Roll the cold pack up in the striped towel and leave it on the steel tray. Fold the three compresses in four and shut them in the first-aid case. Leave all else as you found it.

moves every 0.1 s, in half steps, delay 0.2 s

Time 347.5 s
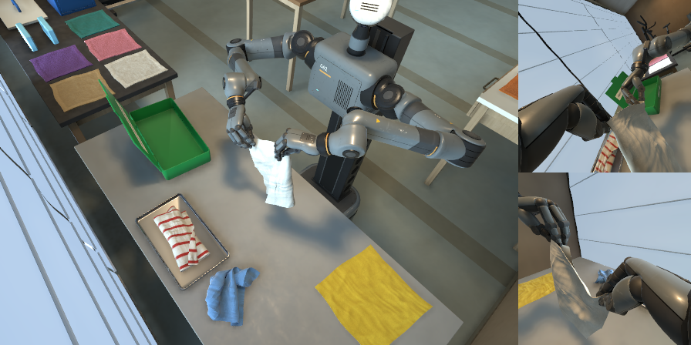C552 R500707442548576457452482414000t513541623i524548624m506551626r487548621e482701571 L524685411457589512587545480000t513457623i524452624m506449626r487452620e653668408

R495484497511518525500 L505514484500466496500
R495484497512520523500 L505512484500466496500
R496486495512520523500 L502512485500468496500
R497484494511518525500 L503514483500466496500
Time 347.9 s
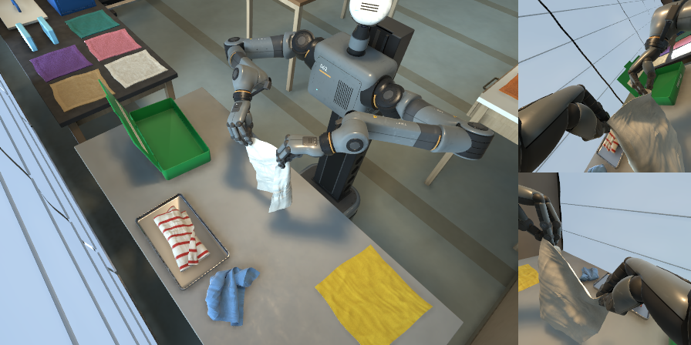C552 R497705441527587459443480420000t513541623i524548624m506551626r487548621e481697565 L525688407458591501591542501000t513457623i524452624m506449626r487452620e656665410

R495484493509518524500 L504516481500466496500
R495484493510518522500 L502514480500466496500
R496484495512518523500 L501512482500468496500
R496484495512518523500 L503512483500468496500
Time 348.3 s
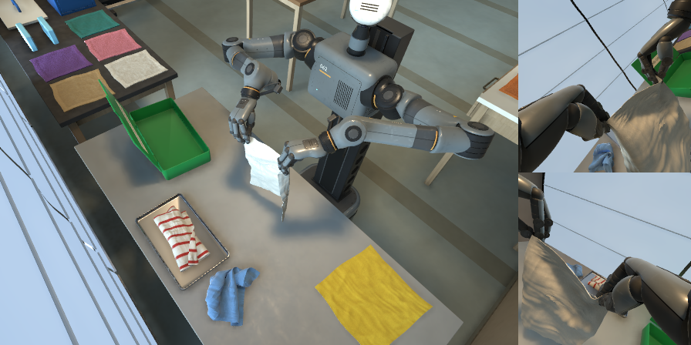C552 R495701440506593463436475427000t513541623i524548624m506551626r487548621e479693557 L526692403462592492589538524000t513457623i524452624m506449626r487452620e655667409

R497486494510518522500 L503512483500470496500
R497488494508516518500 L501510487499474497500
R499490495507512516500 L502508489499478497500
R498492496506510513500 L502506492499482497500
